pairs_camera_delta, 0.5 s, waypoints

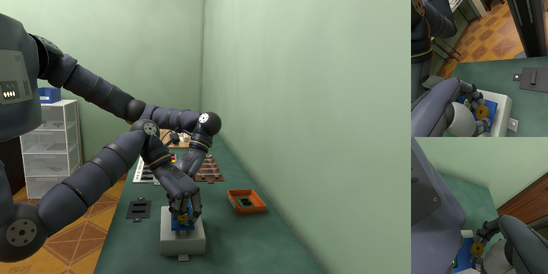R -55 195 679, -4 97 24, 88 15 -45, 22, tips 14 28 124, 23 66 125, 5 64 125, -10 42 56, -22 41 51. L -70 166 793, -4 97 24, 59 -17 79, 22, tips 16 -28 124, 24 -65 125, 6 -66 125, -10 -43 56, -22 -42 51. Base. Camera 446, 4 -97 -24

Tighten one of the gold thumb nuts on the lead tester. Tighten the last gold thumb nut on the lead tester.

R: position x=+1 y=+0 z=-1 rotation rx=+2.1 ry=-56.7 rz=-14.2 grip=+21 thumb thumb_x=+1 thumb_y=-11 thumb_z=+0 index index_x=+0 index_y=+9 index_z=+0 middle middle_x=+0 middle_y=+10 middle_z=+0 ring ring_x=+0 ring_y=-1 ring_z=+5 little little_x=+1 little_y=-3 little_z=+4 | L: position x=-1 y=+0 z=+0 rotation rx=+2.6 ry=-56.9 rz=-14.1 grip=+19 thumb thumb_x=+0 thumb_y=+9 thumb_z=+0 index index_x=+0 index_y=-10 index_z=+0 middle middle_x=+0 middle_y=-9 middle_z=+0 ring ring_x=+0 ring_y=+2 ring_z=+6 little little_x=+0 little_y=+2 little_z=+5 | base forward=+0 left=+0 turn_left=+0.0
